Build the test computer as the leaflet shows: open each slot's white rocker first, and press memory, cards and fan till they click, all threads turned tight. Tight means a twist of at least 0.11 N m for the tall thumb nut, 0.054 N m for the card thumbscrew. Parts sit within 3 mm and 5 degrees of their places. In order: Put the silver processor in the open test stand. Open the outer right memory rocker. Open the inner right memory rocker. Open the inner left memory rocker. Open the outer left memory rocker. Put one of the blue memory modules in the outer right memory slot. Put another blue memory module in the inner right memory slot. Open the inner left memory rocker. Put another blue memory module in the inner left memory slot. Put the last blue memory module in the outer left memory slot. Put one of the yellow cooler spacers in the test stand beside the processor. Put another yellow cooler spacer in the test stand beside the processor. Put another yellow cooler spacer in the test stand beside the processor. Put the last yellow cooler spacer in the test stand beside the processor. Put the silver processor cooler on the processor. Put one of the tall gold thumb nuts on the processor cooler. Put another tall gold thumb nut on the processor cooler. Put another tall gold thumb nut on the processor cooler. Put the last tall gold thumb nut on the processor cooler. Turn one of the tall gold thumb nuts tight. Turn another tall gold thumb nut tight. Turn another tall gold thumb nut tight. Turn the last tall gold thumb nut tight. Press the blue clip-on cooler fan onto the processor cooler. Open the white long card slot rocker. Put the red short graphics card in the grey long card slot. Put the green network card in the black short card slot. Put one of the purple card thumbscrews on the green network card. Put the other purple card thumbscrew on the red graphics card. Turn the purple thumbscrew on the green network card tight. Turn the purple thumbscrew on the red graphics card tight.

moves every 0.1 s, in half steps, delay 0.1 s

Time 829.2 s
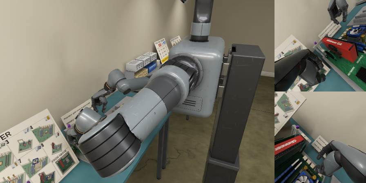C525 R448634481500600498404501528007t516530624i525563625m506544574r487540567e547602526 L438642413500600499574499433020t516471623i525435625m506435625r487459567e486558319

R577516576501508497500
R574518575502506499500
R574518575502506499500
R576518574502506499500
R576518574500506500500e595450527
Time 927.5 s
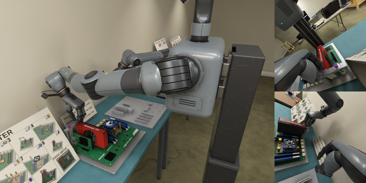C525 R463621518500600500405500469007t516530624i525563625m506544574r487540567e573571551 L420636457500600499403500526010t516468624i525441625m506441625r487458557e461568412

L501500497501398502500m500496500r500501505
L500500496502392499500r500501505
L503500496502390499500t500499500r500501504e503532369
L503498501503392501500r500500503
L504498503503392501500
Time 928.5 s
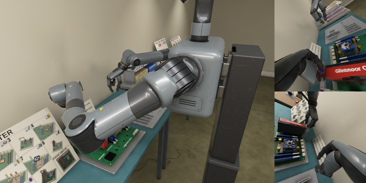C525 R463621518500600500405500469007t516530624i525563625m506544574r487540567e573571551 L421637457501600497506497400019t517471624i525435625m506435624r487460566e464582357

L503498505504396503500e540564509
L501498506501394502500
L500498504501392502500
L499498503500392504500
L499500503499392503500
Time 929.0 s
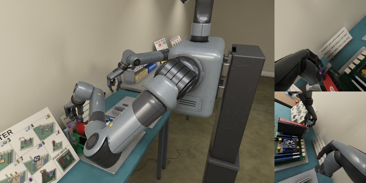C525 R463621518500600500405500469007t516530624i525563625m506544574r487540567e573571551 L421636458502600499587498450019t517471624i525435625m506435624r487460566e474598362

L500500504499392503500e512526601
L500500504499398503500
L499498503498412501500
L501498502498436501500
L503498501498468501500
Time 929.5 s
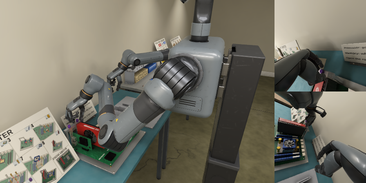C525 R463621519500600500405500469007t516530624i525563625m506544574r487540567e573571551 L421636458501600500591499541019t517471624i525435625m506435624r487460566e478605387

L502500499498490501500
hold
hold
hold
Lt500497500i500503500m500502500
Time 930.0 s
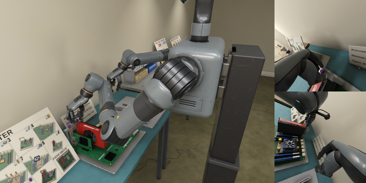C525 R463621518500600500405500469007t516530624i525563625m506544574r487540567e573571551 L421636458500600499584500554019t517471624i525435625m506435624r487460566e479605391

L501500502t500494500i500505500m500504500
L501500502500502500500i499505500m500504500
L500502500500504500500t500494500i499506500m500504500
L500502500500506500500t500494500i499506500m500504501
L500500500500510500500t500499499i499506499m500504500
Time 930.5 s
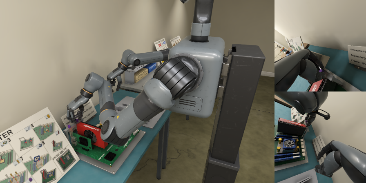C525 R463621518500600500405500469007t516530624i525563625m506544574r487540567e573571551 L421636459500600499585501553009t517466624i525441625m506439624r487460566e479605391

L499500498500518500500t500500499i500501499m500505500
L501502497500530500500t500496499i500503499m500501499
L502500499500560500500t501489498i500505499m500502499r500500499e488494435
L502500499500590500500t501484496i499508498m500503498r500500497
L501500497500604500500t501485495m500505498
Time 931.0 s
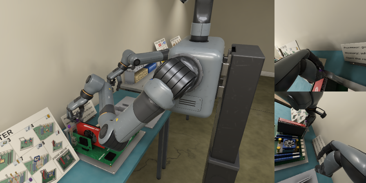C525 R463621519500600500405500469007t516530624i525563625m506544574r487540567e573571551 L421636459500600498596500527005t517464624i524443625m506443624r487460566e478605383

L500500496502608499500t501484494i499508497m500506497r500500497e485468401
L498500496501608497500t502484494i499509497m500507497r500500497
L498500496501608497500t502483494
L498500496502608499500i499509496r500500497
L498500496502608499500
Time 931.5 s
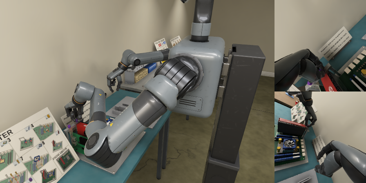C525 R463621518500600500405500469007t516530624i525563625m506544574r487540567e573571551 L422637458500600498575498433003t517463624i524444625m506443624r487460561e473595359

L496500497502602499500r500499497
L496502497499598498500
L496500497499600498500
L497500499501602497500r500499498
L497500499501604497500
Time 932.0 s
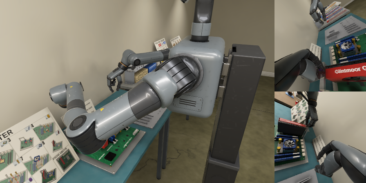C525 R463621518500600500405500469007t516530624i525563625m506544574r487540567e573571551 L421637457499600498487498401003t517462624i524444625m506442625r487459558e462581360

L498500501499606498500
L498500501499608498500
L498500501499608498500
L499500503499608498500
L501498502498608501500
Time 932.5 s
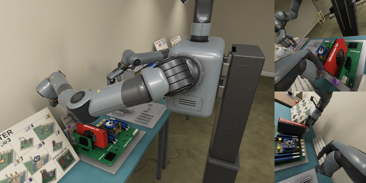C525 R463621518500600500405500469007t516530624i525563625m506544574r487540567e573571551 L420637457500600499410500457002t517462624i524444625m506442625r486458556e456574388

L501498502498600501500
L501498502497586499500
L502496499497556499500
hold
L502496499498506501500
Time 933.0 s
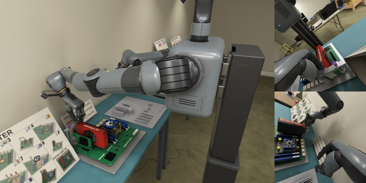C525 R463621519500600500405500469007t516530624i525563625m506544574r487540567e573571551 L420636457501600499407501536002t517462624i524444625m506443624r486458556e463567416

hold
hold
L504498498498498501500t501485495i499508498r500499500
L504498498498494501500t500493498i500504499m500503499
L504496498500492500500t500500499i500499500m500499500r500501500
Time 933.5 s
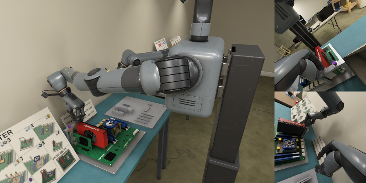C525 R463621519500600500405500469007t516530624i525563625m506544574r487540567e573571551 L420636457500600499408500538003t517463624i524444625m506443624r486458556e463567416

L502496499500490500500t500501500r500501500
L502496499500484500500t500501500i500498500m500498500
L502496499500470500500t501501500i500497500m500498500
L502500499500440500500t501502500i500496500m500496500e477512434
L501502497500410500500t501506499i501493500m500494500r500501504
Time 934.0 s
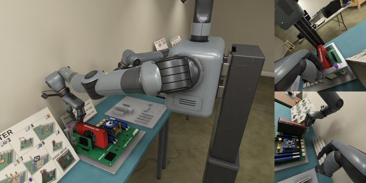C525 R463621518500600500405500469007t516530624i525563625m506544574r487540567e573571551 L420636457500600498403500523008t517466624i524442625m506440625r487458556e461568411

L500500496502396499500t500506499m500496500r500502506
L500498496503392501500t500504500r500502506e492536364
L504498498503390501500t499501500r500500506
L504500500502392499500
L503500501502392499500t500499500r500500503
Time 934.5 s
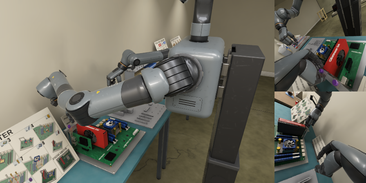C525 R463621518500600500405500469007t516530624i525563625m506544574r487540567e573571551 L420636457499600498424498435020t517472624i525435625m506435625r487460563e457576379

L501500502503392501500
L503500501503396501500r500500501e535522421
L503500501503400501500e541540447
L502500504504400503500
L503500505502400504500
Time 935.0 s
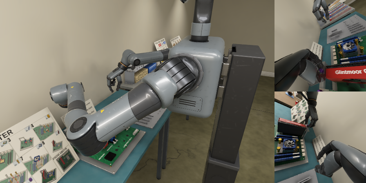C525 R463621518500600500405500469007t516530624i525563625m506544574r487540567e573571551 L421636457501600497513497401019t517471624i525435625m506435625r487460566e465584357

L503500505501396502500
L500500504501394502500
L499500503499392503500
L499500503499392503500
L499500503499392503500
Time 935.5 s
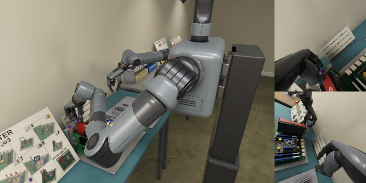C525 R463621518500600500405500469007t516530624i525563625m506544574r487540567e573571551 L421636458501600499589498455019t517471624i525435625m506435625r487460567e474599363

L499500503499392503500
L500500504496402502500
L500500504496416502500
L501500502498444501500
hold
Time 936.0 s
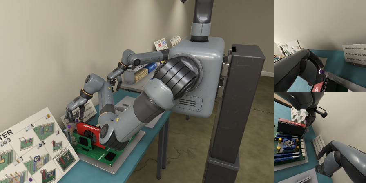C525 R463621519500600500405500469007t516530624i525563625m506544574r487540567e573571551 L421636459500600500589500545019t517471624i525435625m506435625r487460567e479605388

L501500497498496501500
hold
hold
hold
Lt500496500i500505500m500504500
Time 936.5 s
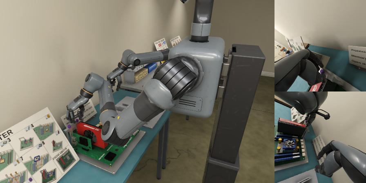C525 R463621518500600500405500469007t516530624i525563625m506544574r487540567e573571551 L421636458500600499584501554019t517471624i525435625m506435625r487460567e479605391

L501500502t500495500i499506500m500505500
Lt500495500i499506500m500505500
L500502500500504500500t500495500i499506500m500506500
L500502500500508500500t500495500i499506500m500506500e493496490
L502502499500510500500t500500499i499507500m500506500
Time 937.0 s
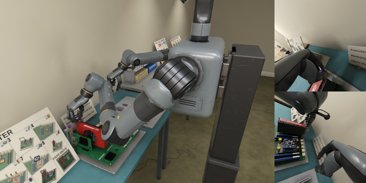C525 R463621518500600500405500469007t516530624i525563625m506544574r487540567e573571551 L421636459500600499585501553008t517466624i524442625m506441625r487460567e479605391

L502500499500516500500t500496499i500503499m500502499
L502500499499528498500t501490497i500505497m500504497r500500498
L502502499499560498500t501483495i499508496m500505496r500500497
L502500499500592500500t501483494i499509496m500506496e489490405
L501500497500606500500r500500497
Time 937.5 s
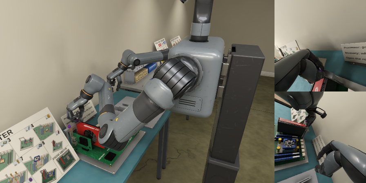C525 R463621519500600500405500469007t516530624i525563625m506544574r487540567e573571551 L421636459500600498596500527003t517464624i524444625m506444624r487460565e478605383

L501500497502608499500t502485495m500507497r500500497
L501500497502606499500e481458411
L499500498500606500500r500500497
L499500498499608498500
L498500496501608497500
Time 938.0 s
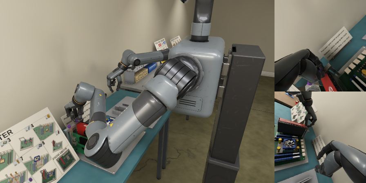C525 R463621518500600500405500469007t516530624i525563625m506544574r487540567e573571551 L421637458500600498575499434003t517463623i524444625m506444624r487460561e473595359

L498500496501604497500t501486495r500499498
L498500496502598499500
L496500497502598499500
L496500497499600498500r500499498
L497500499499604498500
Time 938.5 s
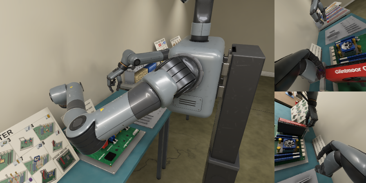C525 R463621518500600500405500469007t516530624i525563625m506544574r487540567e573571551 L421637457499600499487498401003t517463623i524444625m506444625r487459558e463581359

L497500499499608498500
L497500499499608498500
L498500501499608498500
L498500501497608499500
L498498501498608501500
